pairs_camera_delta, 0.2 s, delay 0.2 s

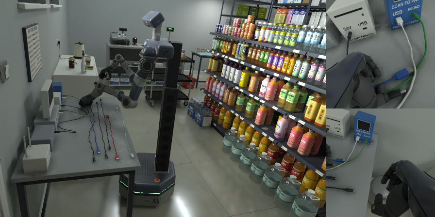R -520 -252 2091, -7 100 3, -99 -7 -10, 13, tips 17 27 106, 17 67 107, 7 44 74, -10 40 66, -21 39 60. L -631 -17 1905, -26 72 64, 88 -8 46, 7, tips 18 -31 105, 18 -63 108, 6 -43 74, -10 -40 66, -22 -39 59. Base. Camera 752, 10 -92 -37

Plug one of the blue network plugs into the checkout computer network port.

R: position x=-2 y=+1 z=+1 rotation rx=+0.0 ry=+0.0 rz=-0.1 grip=+1 thumb thumb_x=+0 thumb_y=-1 thumb_z=+0 index index_x=+0 index_y=+0 index_z=+0 middle middle_x=+0 middle_y=+0 middle_z=+0 ring ring_x=+0 ring_y=+0 ring_z=+0 little little_x=+0 little_y=+0 little_z=+0 | L: position x=+0 y=+10 z=+5 rotation rx=-0.3 ry=-0.3 rz=-0.6 grip=-7 thumb thumb_x=+0 thumb_y=-5 thumb_z=+1 index index_x=+1 index_y=+8 index_z=+0 middle middle_x=+0 middle_y=+0 middle_z=+0 ring ring_x=+0 ring_y=+0 ring_z=-1 little little_x=+0 little_y=+0 little_z=+0
